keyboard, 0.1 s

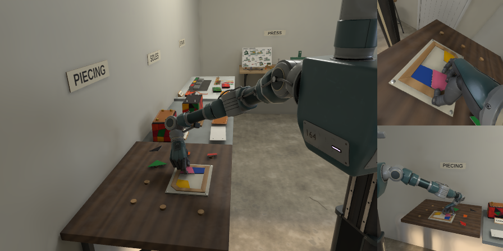R -29 617 1020, 26 97 -3, -10 0 -99, 30, tips 16 16 107, 16 79 108, 7 45 67, -10 41 59, -21 40 54. Base. Camera 1446, -2 36 93, 100 4 0

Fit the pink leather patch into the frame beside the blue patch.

> x15
